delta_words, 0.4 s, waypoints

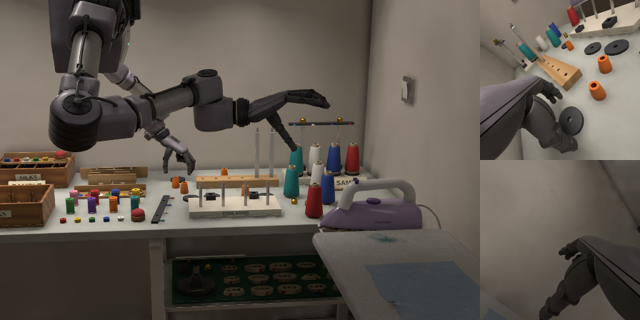R 155 285 1344, 82 57 -10, 58 -81 10, 96, tips 15 -12 123, 26 105 124, 5 106 125, -16 106 122, -40 102 103. L -236 663 2270, 1 100 0, -99 1 15, 79, tips 15 0 124, 25 -94 126, 5 -94 125, -11 -40 66, -27 -38 59. Base. Camera 704, 0 26 96, 100 -1 0

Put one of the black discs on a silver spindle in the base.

R right 0 tipaway 0t500500500i500500500r500500500 L down 28 near 4 open 1t500501500i500500500m500500500r500500500l500500500
